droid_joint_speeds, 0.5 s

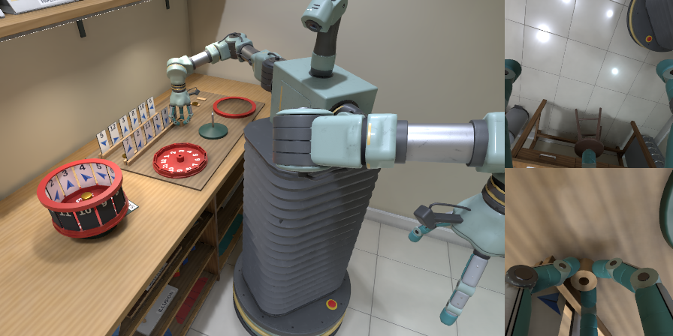R joints 91 97 -105 104 -121 91 84, 301 -578 33, 0 -1 -100, 23 97 0, 20, tips 0 -19 146, 11 6 146, -20 11 146. L joints 116 22 59 103 -72 -129 2, 164 587 340, 0 0 -100, 0 -100 0, 142, tips 0 82 147, 71 -41 147, -71 -41 147. Torso joints 319. Base. Camera 587 713 759, -36 -71 -61, -90 43 3

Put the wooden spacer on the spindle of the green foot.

[0.03, 0.08, 0.19, 0.14, -0.09, 0.29, -0.14, 0.96, 0.000, 0.000, 0.000, 0.000, 0.000, 0.000, 0.000, 0.000, 0.000, 0.00, 0.00, 0.00, 0.00, 0.00, 0.00, 0.00, 0.00, 0.000, 0.000, 0.000, 0.000, 0.000, 0.000, 0.000, 0.000, 0.000, 0.000, 0.000, 0.000, 0.000]
